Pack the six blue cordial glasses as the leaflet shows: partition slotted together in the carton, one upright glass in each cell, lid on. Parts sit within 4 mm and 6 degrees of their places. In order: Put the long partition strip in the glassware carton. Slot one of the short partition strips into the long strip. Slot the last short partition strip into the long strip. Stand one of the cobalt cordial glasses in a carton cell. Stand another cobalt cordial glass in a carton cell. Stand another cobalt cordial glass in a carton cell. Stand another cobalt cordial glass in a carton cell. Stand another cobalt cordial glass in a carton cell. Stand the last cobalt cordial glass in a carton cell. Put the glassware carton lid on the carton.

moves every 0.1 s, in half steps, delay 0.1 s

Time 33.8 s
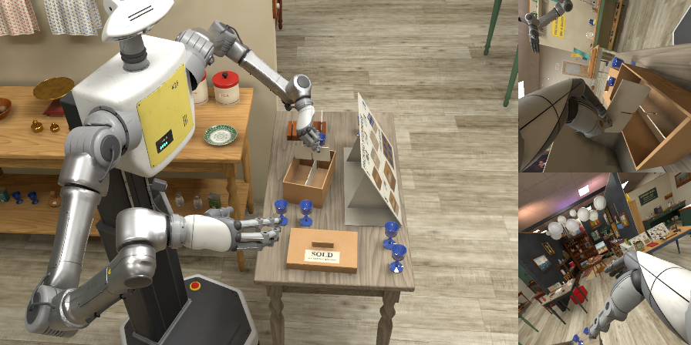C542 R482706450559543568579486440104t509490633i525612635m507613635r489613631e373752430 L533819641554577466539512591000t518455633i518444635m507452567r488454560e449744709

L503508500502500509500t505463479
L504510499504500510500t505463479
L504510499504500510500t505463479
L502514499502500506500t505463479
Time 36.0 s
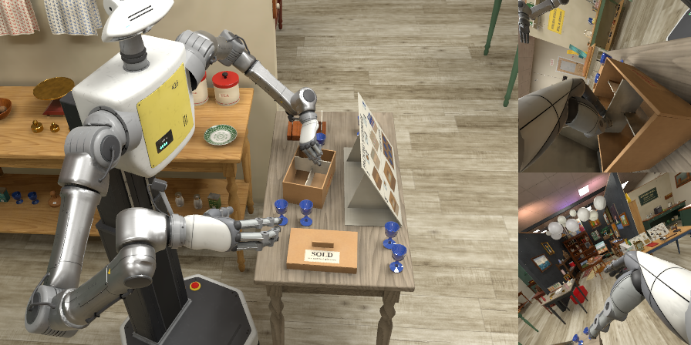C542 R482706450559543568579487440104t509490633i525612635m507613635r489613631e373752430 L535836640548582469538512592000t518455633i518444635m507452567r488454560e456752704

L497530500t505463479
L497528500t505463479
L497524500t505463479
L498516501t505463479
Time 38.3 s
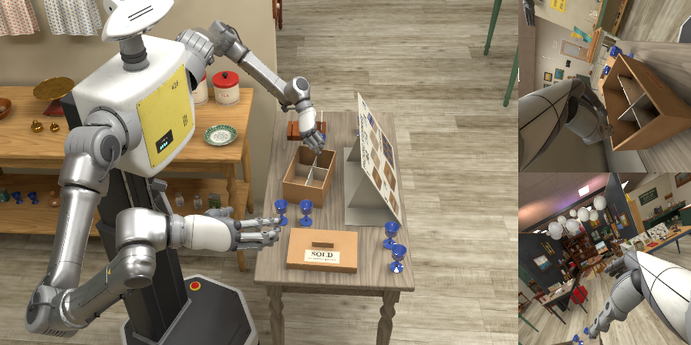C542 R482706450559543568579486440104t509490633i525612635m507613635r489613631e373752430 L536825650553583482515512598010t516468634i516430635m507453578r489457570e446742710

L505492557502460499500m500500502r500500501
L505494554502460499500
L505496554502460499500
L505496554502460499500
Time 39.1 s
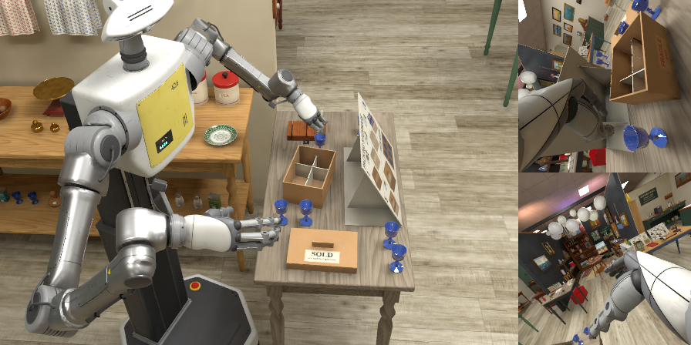C542 R482706450559543568579486440104t509490633i525612635m507613635r489613631e373752430 L539823675554583514461510591010t515468635i516430635m507454580r489457571e431741711

L505502554503460500500
L506502553503460500500
L508500554503462500500
L508502554502462499500
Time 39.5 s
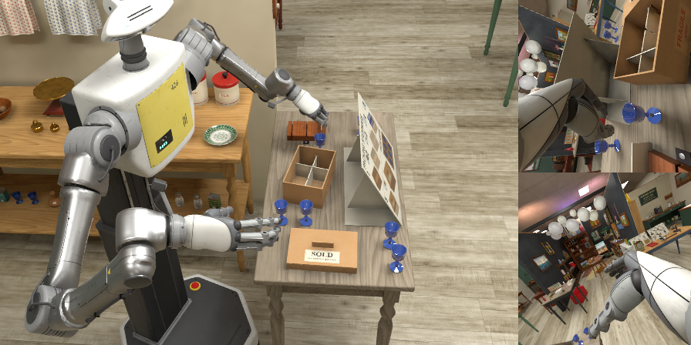C542 R482706450559543568579486440104t509490633i525612635m507613635r489613631e373752430 L540823687547583530436509577010t515468635i516430635m507454580r489457571e429741711

L508504554502460499500
L508506554503460500500
L508506554503460500500e521494503
L509508556503462500500e524496503
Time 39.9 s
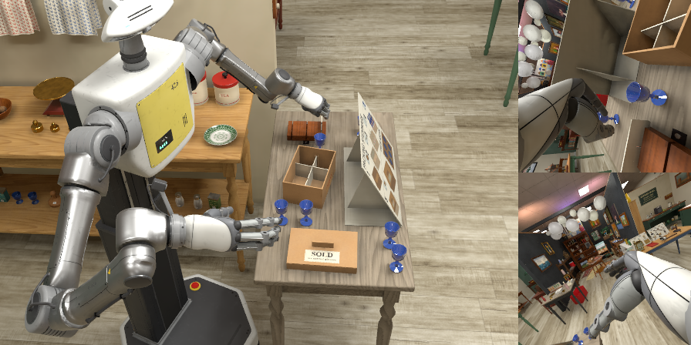C542 R482706450559543568579486440104t509490633i525612635m507613635r489613631e373752430 L542824699537583542418508556010t515468635i516430635m507454580r489457571e431741711

L509510556503462500500e523506499
L509514556501462502500
L509516553501462502500
L507522550501464502500
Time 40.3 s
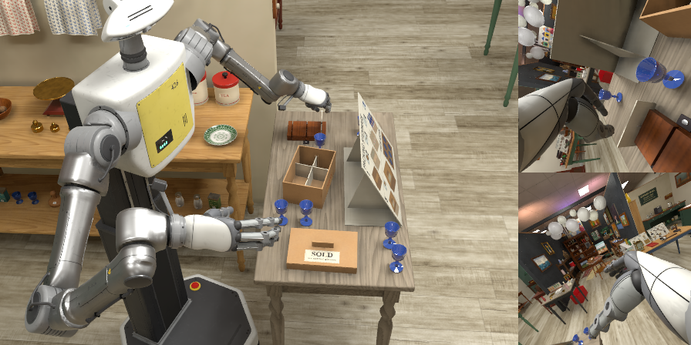C542 R482706450559543568579486440104t509490633i525612635m507613635r489613631e373752430 L543827711524583551405508532010t515468635i516430635m507454580r489457571e436743710

L505526536501474502500
L503526521503486500500
L501514507502494499500
hold
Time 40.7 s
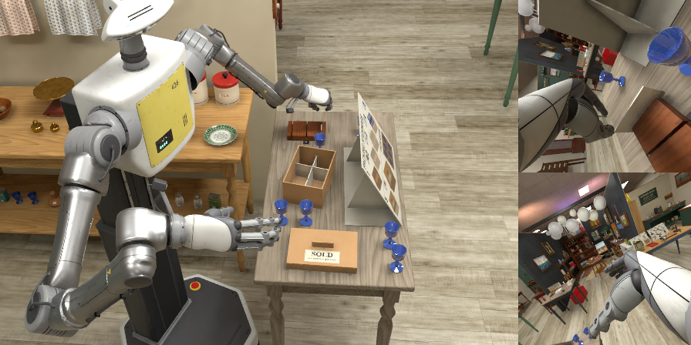C542 R482706450559543568579487440104t509490633i525612635m507613635r489613631e373752430 L544832718515582555402507516010t515468635i516430635m507454580r489457571e438748708

hold
hold
L498512501501500502500
L498524501t501497500
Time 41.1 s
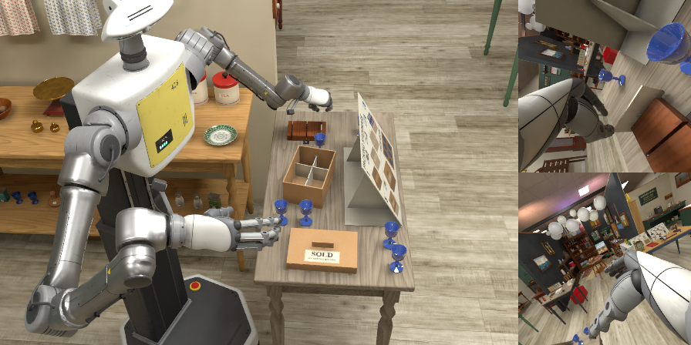C542 R482706450559543568579486440104t509490633i525612635m507613635r489613631e373752430 L544833717515582555402507516010t515468635i516430635m507454580r489457571e438749708

L498532501t501495500i500503501
L499534498t501494500
L497530500t501494500i500504500
L497522500t501495500i501506500
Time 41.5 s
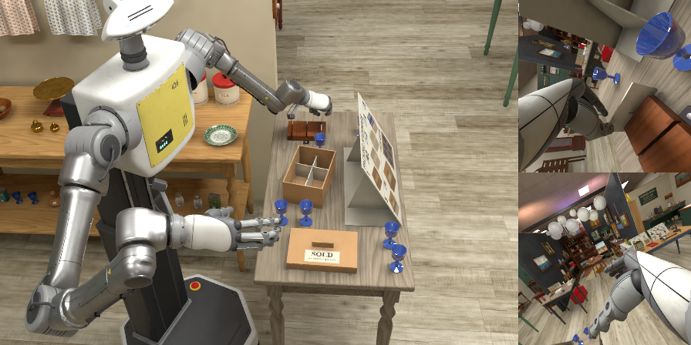C542 R482706450559543568579487440104t509490633i525612635m507613635r489613631e373752430 L544840718514582555401506516003t516463635i516432636m507453580r489457571e438755704

L497512500t501495500i501506500
Lt501495500i501506500
Lt501495500i501507500
Li501506500
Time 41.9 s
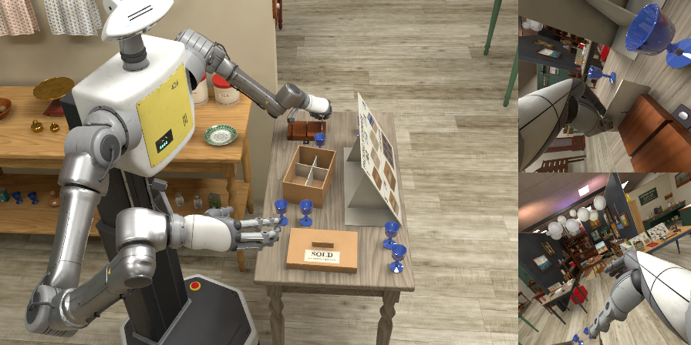C542 R482706450559543568579486440104t509490633i525612635m507613635r489613631e373752430 L544842718514582555401506516000t517457635i518439636m507453580r489457571e438757703

Lt501492497i501509497
Lt503476489i504523488m500500497r500500497
L498496501t505462479i507535478
L498484501t506460476i509539475m500500496r500500497
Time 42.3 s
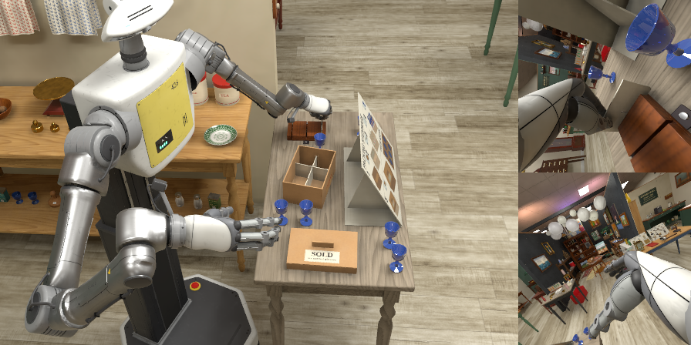C542 R482706450559543568579487440104t509490633i525612635m507613635r489613631e373752430 L544842718514582555401506516000t518454634i518442635m507453579r489457570e438757703

L498468501t505461477m500500497r500500497e502470517
L497452500t505461477m500500497r500500497e501454526
L497438497502502499500t505462477m500500497r500500497e499444530
L495418488502506499500t505462477i509539475m500500497r500499497
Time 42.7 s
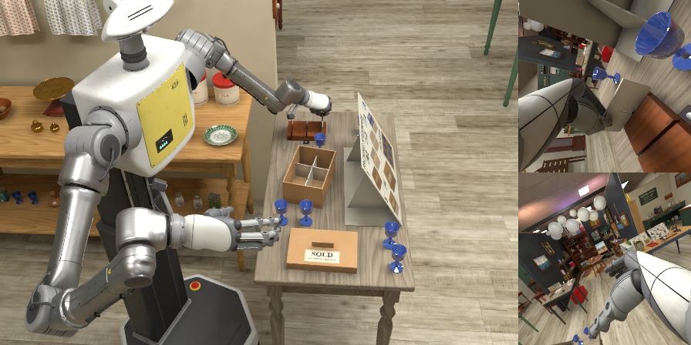C542 R482706450559543568579486440104t509490633i525612635m507613635r489613631e373752430 L544835718514582555401507516000t518453634i518442635m507453575r489457566e438748708

L493406477500512500500t505462477m500500497r500499497
L489408457500522500500t505462478m500500497r500499497
L484420442503532500500t505462478m500500497r500499497
L482440434503538500500t505462478m500500497
